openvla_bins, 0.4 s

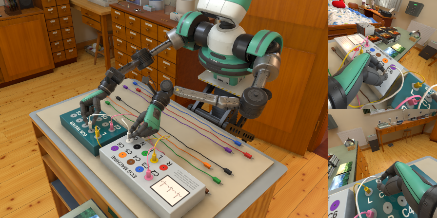R -294 51 1168, 6 98 -21, -99 3 -11, 1, tips 15 34 124, 16 56 125, 6 45 63, -10 42 56, -22 42 51. L -120 93 1103, -74 63 24, -21 -56 80, 0, tips 16 -36 124, 16 -57 125, 7 -45 63, -10 -43 56, -22 -42 51. Camera 1613, 2 -83 -55

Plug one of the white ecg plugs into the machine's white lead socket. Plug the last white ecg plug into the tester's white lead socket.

128 131 130 128 128 128 1 128 128 128 128 128 128 128 128 128 128 128 128 128 128 128 129 132 131 128 128 128 0 128 128 128 128 128 128 128 128 128 128 128 128 128 128 128
